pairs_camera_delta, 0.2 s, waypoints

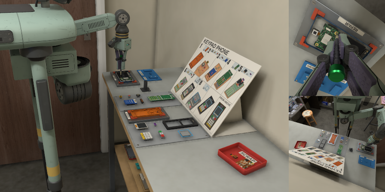R -116 -155 1484, -4 91 42, -73 -31 60, 6. Base. Camera 1420, 3 -91 -42

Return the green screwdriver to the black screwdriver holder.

position x=-3 y=-5 z=+0 rotation rx=+0.8 ry=-21.8 rz=-10.1 grip=-5 | base forward=+0 left=+0 turn_left=+0.0
